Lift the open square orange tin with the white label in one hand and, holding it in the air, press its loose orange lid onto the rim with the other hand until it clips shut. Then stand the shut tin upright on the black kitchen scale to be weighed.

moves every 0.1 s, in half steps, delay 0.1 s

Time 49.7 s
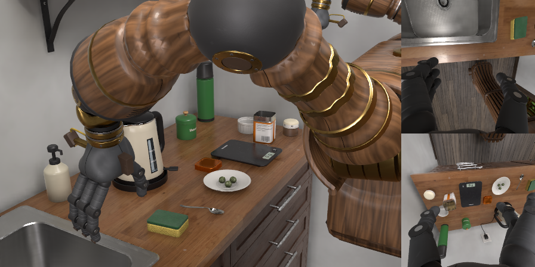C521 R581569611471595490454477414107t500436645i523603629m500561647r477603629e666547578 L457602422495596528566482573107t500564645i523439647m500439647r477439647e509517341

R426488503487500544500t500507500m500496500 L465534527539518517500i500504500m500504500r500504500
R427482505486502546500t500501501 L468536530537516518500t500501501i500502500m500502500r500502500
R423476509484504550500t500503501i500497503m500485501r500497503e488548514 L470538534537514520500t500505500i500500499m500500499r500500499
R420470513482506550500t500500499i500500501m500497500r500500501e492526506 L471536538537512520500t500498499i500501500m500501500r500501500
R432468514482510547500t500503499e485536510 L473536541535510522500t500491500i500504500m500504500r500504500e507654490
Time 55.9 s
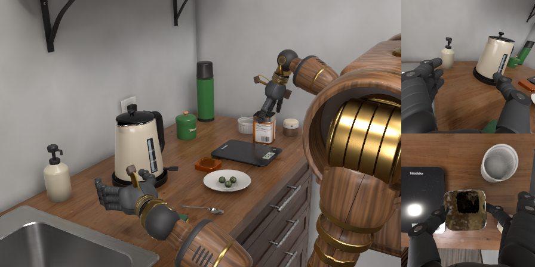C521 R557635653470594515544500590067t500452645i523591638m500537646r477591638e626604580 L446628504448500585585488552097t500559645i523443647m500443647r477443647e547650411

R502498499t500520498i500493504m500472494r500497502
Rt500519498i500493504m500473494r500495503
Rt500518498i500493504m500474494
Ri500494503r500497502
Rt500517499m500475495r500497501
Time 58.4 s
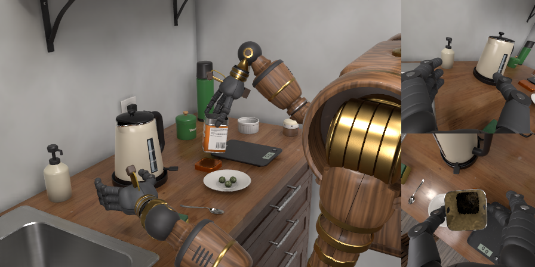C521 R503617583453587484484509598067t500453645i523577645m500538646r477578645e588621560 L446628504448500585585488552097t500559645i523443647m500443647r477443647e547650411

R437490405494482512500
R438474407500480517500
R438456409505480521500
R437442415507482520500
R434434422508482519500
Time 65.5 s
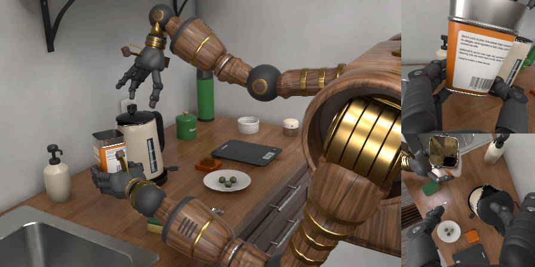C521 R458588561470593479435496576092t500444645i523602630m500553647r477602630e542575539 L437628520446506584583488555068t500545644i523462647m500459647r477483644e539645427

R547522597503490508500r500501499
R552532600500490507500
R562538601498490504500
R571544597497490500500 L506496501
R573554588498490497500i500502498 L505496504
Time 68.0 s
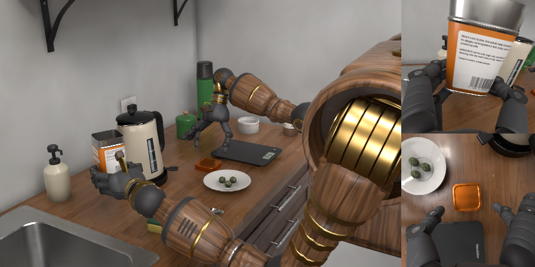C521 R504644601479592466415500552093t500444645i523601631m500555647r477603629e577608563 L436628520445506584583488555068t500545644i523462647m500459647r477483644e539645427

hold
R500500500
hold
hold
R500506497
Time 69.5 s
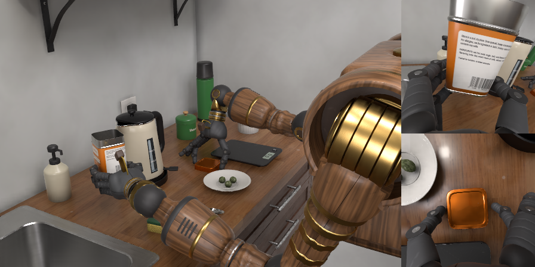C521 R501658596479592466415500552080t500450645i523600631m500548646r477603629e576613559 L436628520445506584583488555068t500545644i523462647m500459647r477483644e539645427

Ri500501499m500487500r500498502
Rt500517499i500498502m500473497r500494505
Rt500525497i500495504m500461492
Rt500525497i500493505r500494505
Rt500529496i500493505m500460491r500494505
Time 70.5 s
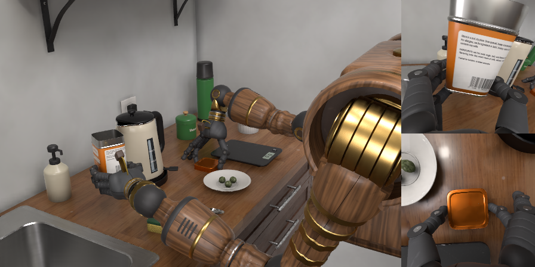C521 R501658596479592466415500552075t500452645i523584642m500545646r477589640e576614559 L436628520445506584583488555068t500545644i523462647m500459647r477483644e539645427

R499464498497502500500t500520498i500494503m500470495r500496502
R495438496495504503500i500494503
R493414490492510506500r500498501
R490396485489516508500r500496502
R480382480487520509500r500496502
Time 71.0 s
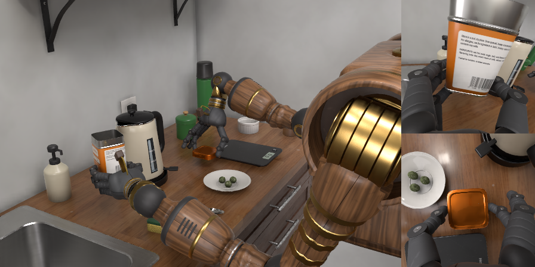C521 R499636594471588462420500560075t500452645i523578645m500545646r477584643e577611561 L436628520445506584583488555068t500545644i523462647m500459647r477483644e539645427

R474374474487522512500
R466378470486522515500r500497501
R460384465487520512500t500526497m500462492r500497501
R450392457487518509500t500527496m500460490r500497501
R441400451490516507500t500528496m500459490r500498501
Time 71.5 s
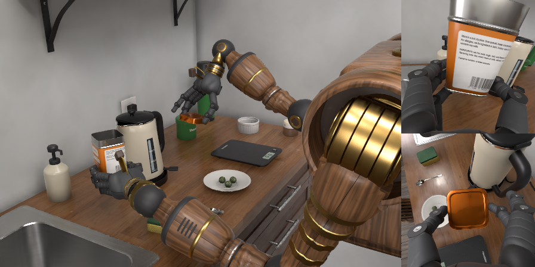C521 R487604584454579460433500575075t500452645i523578645m500545646r477579644e571604562 L436628520445506584583488555068t500545644i523462647m500459647r477483644e539645427

R432416443492514503500
R423430437495512496500
R418448430501510492500 L499498498
R419462420506508488500
R419476408510506483500
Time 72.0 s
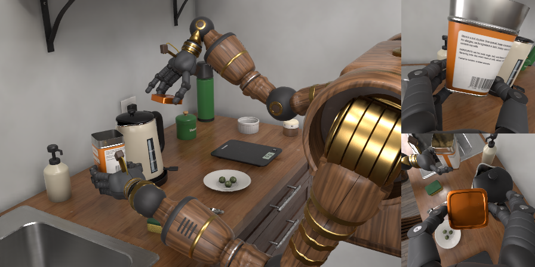C521 R465589565456583464441504581075t500452645i523578645m500545646r477578645e552591550 L436628520445506584583488555068t500545644i523462647m500459647r477483644e539645427

R424484397512504482500 L502498499
R429490386513504481500
R431494382513506483500
R437498390510508490500
R444504405509508496500
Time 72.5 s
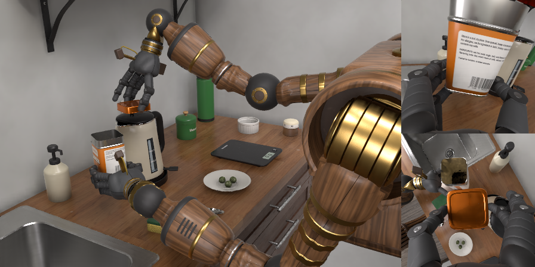C521 R446588535468591475446504584075t500452645i523578645m500545646r477578645e537576528 L436628519445506584583488555068t500545644i523462647m500459647r477483644e539645427

R457510430507506503500
R472514454503506505500
R487514478
R495512493
R500508500
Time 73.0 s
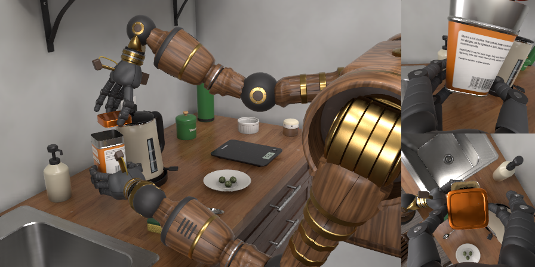C521 R440592527466591479449501586075t500452645i523578645m500545646r477578645e535576519 L436628520445506584583488555068t500545644i523462647m500459647r477483644e539645427

hold
hold
hold
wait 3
R503498500
hold
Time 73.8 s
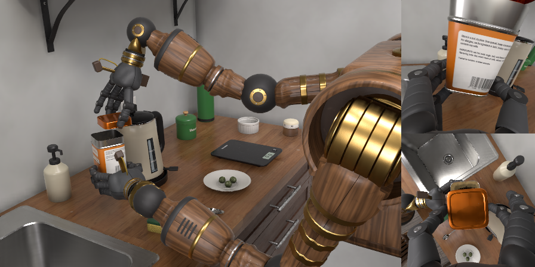C521 R440592527465591479449501586075t500452645i523578645m500545646r477578645e535576519 L436628520445506584583488555068t500545644i523462647m500459647r477483644e539645427

hold
hold
R497502495
R491504491
R485506486
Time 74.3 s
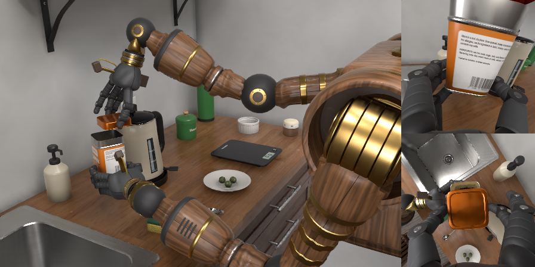C521 R439593526466591479449501586075t500452645i523578645m500545646r477578645e535575519 L436628520446506584583488555068t500545644i523462647m500459647r477483644e539645427

R483508480500502500500
R486508483 L502498499
R487508489 L500500500
R494510495 L498500501
R499510498
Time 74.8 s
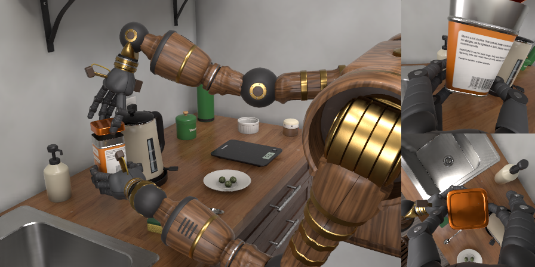C521 R436595523466592479450501587075t500452645i523578645m500545646r477578645e534572517 L436628520445506584583488555068t500545644i523462647m500459647r477483644e539645427

R502510499
R503510500
R503512500 L502498499
R501512502
R501514502
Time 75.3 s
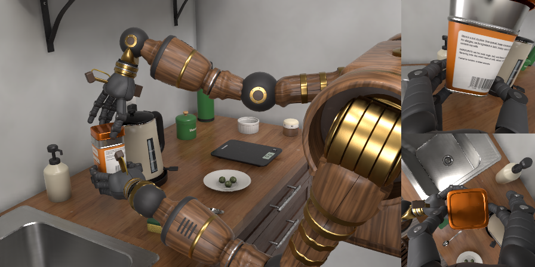C521 R436599523466591479450501587075t500452645i523578645m500545646r477578645e534575517 L436628520445506584583488555068t500545644i523462647m500459647r477483644e539645427

R502516499
R502514499
R502510499
R502504499
hold
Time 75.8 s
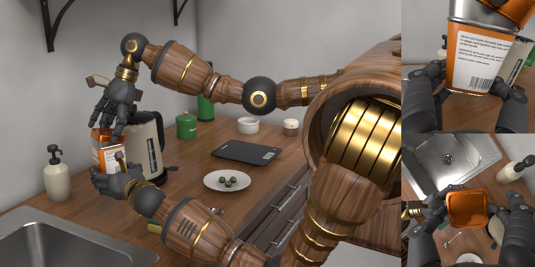C521 R436601523465591479450501587075t500452645i523578645m500545646r477578645e535577517 L436628520445506584583488555068t500544644i523461647m500458647r477483644e539645427

hold
hold
hold
R503496500 L502496499500500503500
R504492502 L502496499498502504500
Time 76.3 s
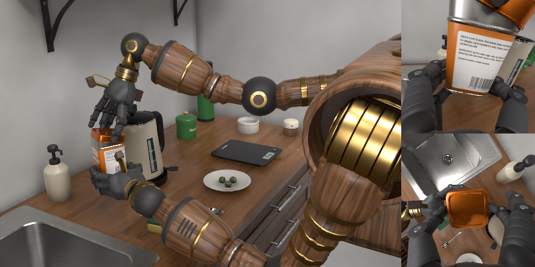C521 R436600523465591479450501587075t500452645i523578645m500545646r477578645e535577517 L436628520446506584583489555068t500544644i523461647m500458647r477483644e539645427

R507490503502500499500 L502498499497502507500
R508488501502500496500 L502498499494500509500
R508490501502500496500 L502498499494500509500
R507492507502500496500 L502500503494500509500
R505496507 L502502503496500508500
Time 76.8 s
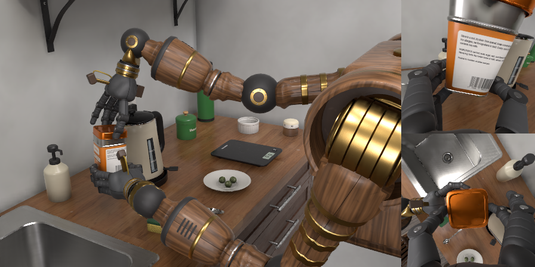C521 R438599523468593480450501587075t500452645i523578645m500545646r477578645e534575517 L436628520445506584584497555068t500544644i523461647m500458647r477483644e539645427

R503496505 L501500502496500505500
R504498499
hold
hold
hold
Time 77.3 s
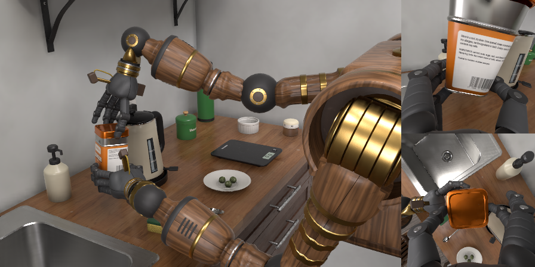C521 R438598524468593480450501587075t500452645i523578645m500545646r477578645e535575517 L436628520445506584584500555068t500544644i523461647m500458647r477483644e539645428

hold
R500498497 L500498497
R499498496
R499498496 L500498497501500502500
R500498497
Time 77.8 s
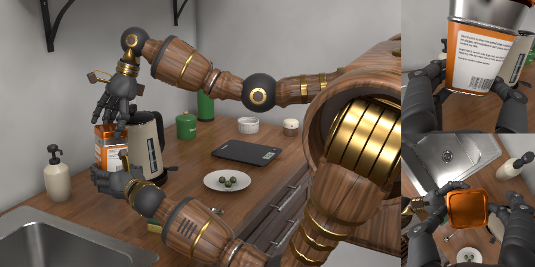C521 R438598524468593480450501587075t500452645i523578645m500545646r477578645e534575517 L436628520445505584584500555068t500544644i523461647m500458647r477483644e539645427

hold
hold
hold
R504500499501500502500
hold
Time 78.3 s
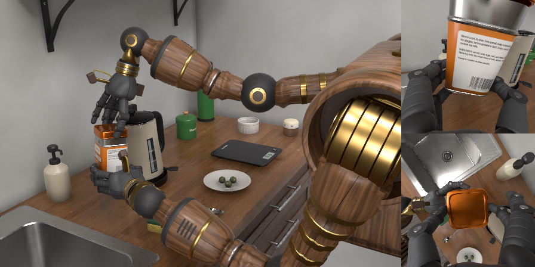C521 R438598524468593481450501587075t500452645i523578645m500545646r477578645e535576517 L436628520445505584584500555068t500544644i523461647m500458647r477483644e539645427

R504502499
R502504499 L503498500
R497508500 L500500500
R496510498
R499510498 L499498498
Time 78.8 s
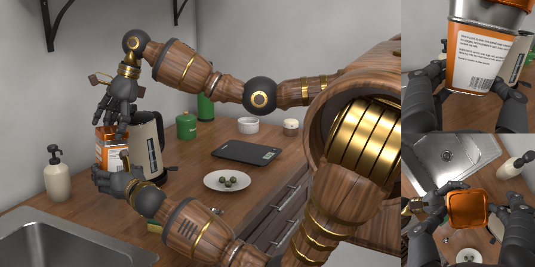C521 R438600524468593481450501587075t500452645i523578645m500545646r477578645e535577517 L436628520445505583584500555068t500544644i523461647m500458647r477483644e539645427

R500508497
R502506499
hold
hold
hold
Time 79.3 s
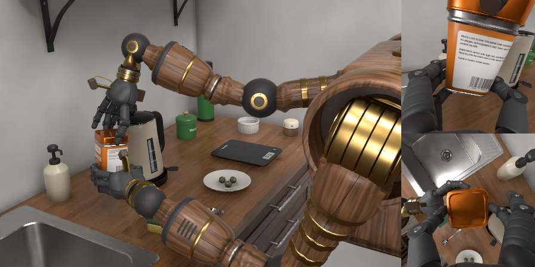C521 R438602523468593481450501587075t500452645i523578645m500545646r477578645e535578516 L436628520445505583584501555068t500544644i523461647m500458647r477483644e539645427

hold
hold
hold
hold
R504498502
hold
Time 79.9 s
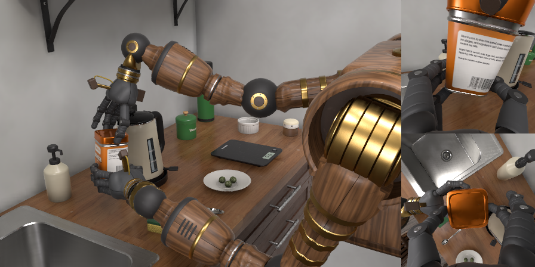C521 R438602524468593481450501587075t500452645i523578645m500545646r477578645e535578516 L436628520445505584584500555068t500544644i523461647m500458647r477483644e539645427

hold
hold
hold
hold
R502496499t500524497m500465493
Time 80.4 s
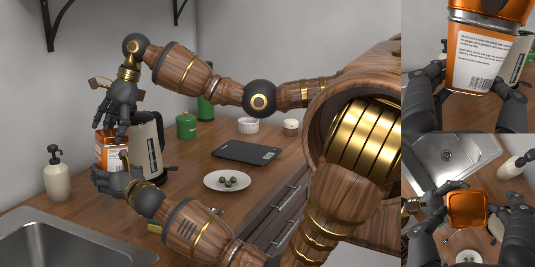C521 R438602523468593481450501586075t500452645i523578645m500545646r477578645e535579516 L436628520445505583584501555068t500544644i523461647m500458647r477483644e539645427

Rt500510500m500485499
R502498503t500499500m500501500
Rt500498500m500502500 L500500503
Rt500497500m500503500
R502500499
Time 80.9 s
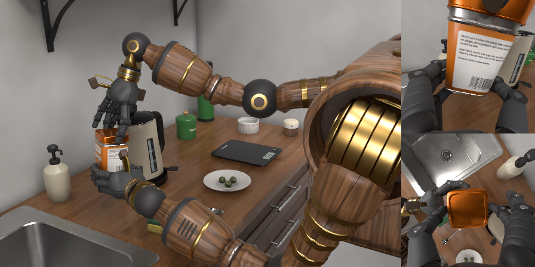C521 R438602524468593481450501587080t500450645i523578645m500548646r477578645e535579516 L436628520445505584584501555068t500544644i523461647m500458647r477483644e539645427

R499506496
R497516495498500501500t500498500i500505498m500503500r500504498
R491528491498500504500t500497500i500513493m500506500r500513493
R489538491496500505500i500515491m500505500r500514492
R489544491i500513491r500513492 L500496500
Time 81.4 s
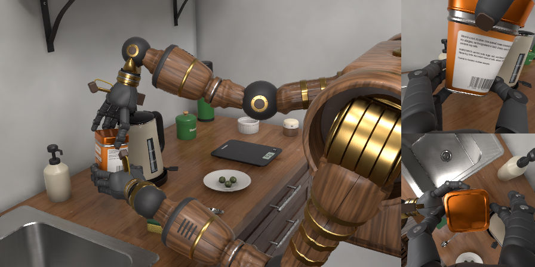C521 R437607523466592480450501587087t500447645i523586642m500552647r477586641e535582516 L436628520445505584584501555068t500544644i523461647m500458647r477483644e539645427

R490542493497500502500t500498500i500512491r500513491 L502494499
R493536493i500510493r500510492 L503488500
R495532496500500503500r500507494 L503484500
R496526498i500504497r500503498 L503478500
R499530498i500501499m500494501 L504466502
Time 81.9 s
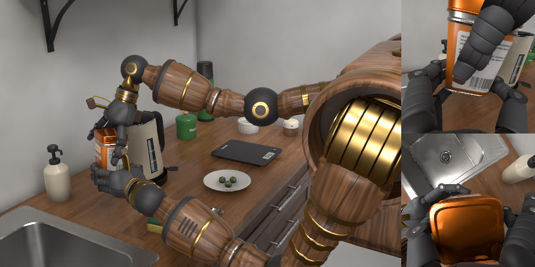C521 R434616521464591478450501586094t500444645i523602630m500555646r477602630e536584515 L436627520445506583584500555068t500544644i523461647m500458647r477483644e539645428

R499534496t500503501i500497503m500490501r500495504 L502462503
R501536494499500498500t500502501i500495504m500492501 L502460503
R501536492t500502501i500494505m500496501 L504458502
Rt500501501i500496503m500499501 L505456504t500476496i500523496m500523497r500505499
R499536491i500497502r500501499 L502458503
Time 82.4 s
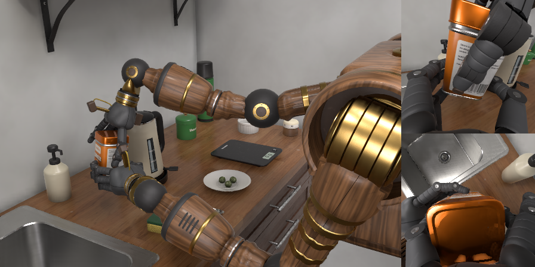C521 R434617522464591478450501586092t500441644i523597634m500551647r477597634e536584516 L437626520446508583584500555069t500541644i523458647m500454647r477478645e539644428

R499536491t500502501i500499500m500499500r500502498 L500460503
R499530491i500501499m500499500r500503498 L501466502
R501520492i500503498r500503497 L501472502
R503510493t500503501i500503498r500503497 L503482500
R502498496i500503498m500499501 L501494502
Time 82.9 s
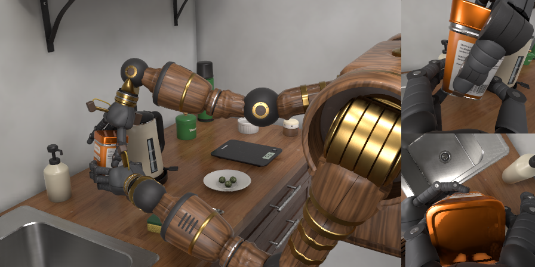C521 R434617522464591478450501586095t500440644i523597633m500553646r477598633e536584516 L436625520445507584584500555069t500541644i523458647m500454647r477478645e538645428

R504486499r500503497 L501504502
R507472503t500501500m500499500r500502498 L501512502
R511462505t500499500i500499501r500502499 L500514500
R513456508t500498500i500500499m500505500r500504497 L502508499
R514456510t500499500i500502498m500505500r500505496 L502502499
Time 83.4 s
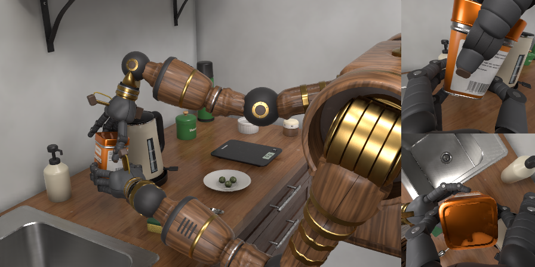C521 R436609523464591478450502586094t500441645i523600632m500553647r477598634e536583516 L436628520445505584584500555069t500542645i523460647m500455647r477480645e539645427

R514460510t500501500i500503497r500504496
R512470506t500501500i500504496r500503497
R507482503
R503492500r500504496
Rr500504496
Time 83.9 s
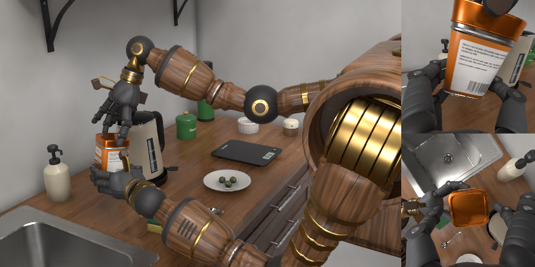C521 R438603524464591478450502587097t500442645i523598633m500557647r477599632e536582517 L436628520445505584584501555069t500542645i523460647m500455647r477480645e539645427

R502498499
hold
R502498499i500504496
hold
R503498500 L504496502
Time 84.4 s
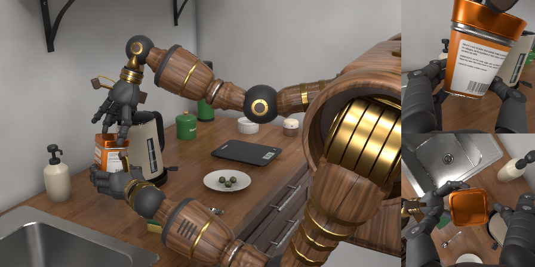C521 R438602524465591477450502586097t500441645i523598633m500557647r477599632e536582517 L436628519445505583584501555069t500542645i523460647m500455647r477480645e539645427

L503496505
Ri500504496
R501500502 L501498502
hold
hold
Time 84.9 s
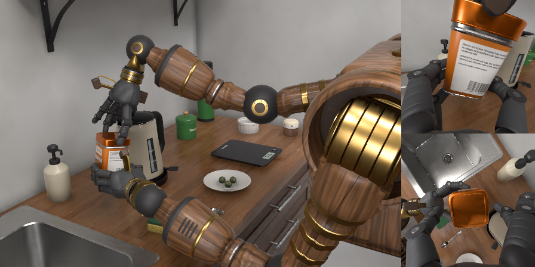C521 R438603524464591478450502587097t500441645i523597634m500557647r477599632e536582517 L436628520445505584584501555069t500542645i523460647m500455647r477480645e539645428

R502504499498498504500i500504497
R503508500496494508500 L500498497
R502510503496494508500
R502508503496494508500t500504500i500504496m500496500r500504497
R501508502t500512500m500488500
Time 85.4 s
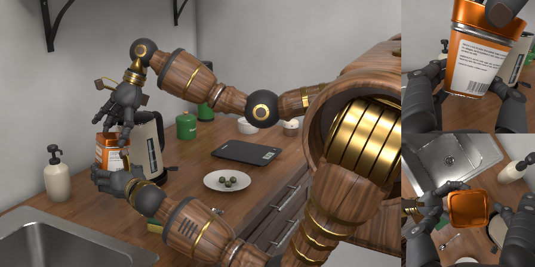C521 R439604525461588474447502585097t500442645i523600632m500557647r477599632e537587518 L436627520445505584584500555069t500542645i523460647m500455647r477480645e539645428

R501504502
Rt500509500m500489500
Rt500506500m500495500
Rt500502501i500503498m500486499r500498501 L502498499
Rt500513500i500499500m500472496r500495504 L499498498
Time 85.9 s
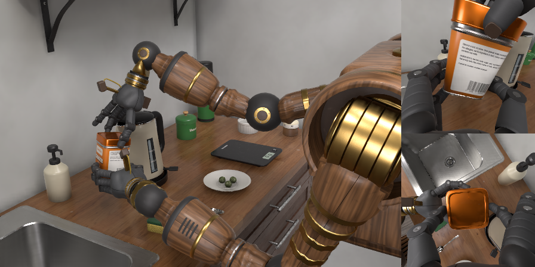C521 R439605525460588473446501584078t500451645i523599633m500547647r477602629e538588518 L437627520445505584584501555069t500542645i523460647m500456647r477480645e539645428

Rt500522498i500496503m500461491r500494505
Rt500524498i500494505m500464492r500494505
Rt500529496i500494505m500462490r500494505
Rt500525497i500493505m500465492r500493505
R503496500t500523498m500467493r500493504
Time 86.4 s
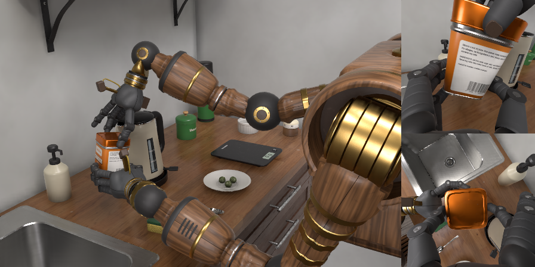C521 R439605525460588473446501584075t500450645i523593637m500543646r477594636e537588518 L436627520445505584584500555069t500542645i523460647m500456647r477480645e539645427

R504496502t500521498i500496503m500469494r500493504
R504494502t500519499i500496503m500470495r500493504 L501500502
Rm500471495r500493504
R502494499i500499500r500493504
R502494499i500501499r500494503
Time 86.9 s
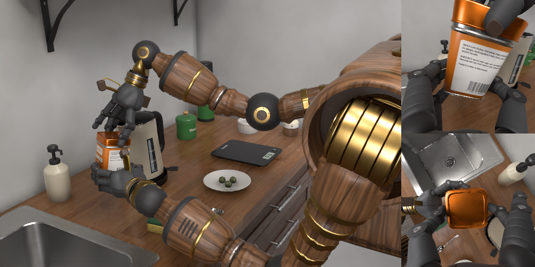C521 R439605525460588473446501584075t500450645i523587641m500544647r477583642e538588518 L436627520445505584584501555069t500543645i523460647m500456647r477481645e539645428

Rr500495502
hold
R502494499 Lt500481497i500516498m500516499r500503499
R502492499 L502502499t500493500i500506500m500506500r500501500
R502494503 L501502502t500501500i500499500m500499500r500499500
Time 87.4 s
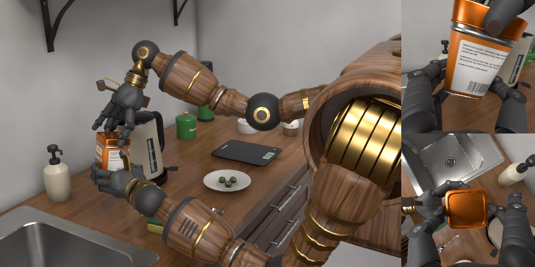C521 R439604525460588473446501584075t500450645i523584643m500543647r477577645e537587518 L436627520445504584584500555070t500543645i523460647m500456647r477481645e539645428

Rt500525497i500505497m500463491 L500504503t500502500i500498500m500498500r500498500
Rt500528496m500460489 Lt500503500i500497500m500497500r500496500
R503496500m500459489 Lt500504500i500496500m500496500r500495500
L502498496t500512500i500489500m500488500r500478502
Rt500528496 L507498490t500515500i500485499m500485500r500470503
